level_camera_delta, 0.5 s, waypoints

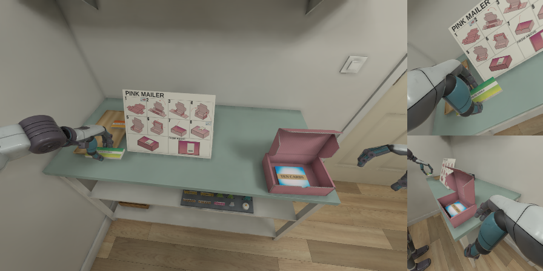R 646 555 327, -49 82 -31, -54 0 84, 91, tips 21 2 154, 30 114 155, 5 114 155. L -414 562 440, -1 100 1, -9 1 -100, 43, tips 21 -24 153, 30 -87 154, 6 -87 154. Base. Head 6 47. Camera 1483, 0 73 68, 100 0 0

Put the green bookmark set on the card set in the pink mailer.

R500500500500500500499t500500500i500499500m500500500 L688497448499499499485t501482497i500511497m500506498 B500500500
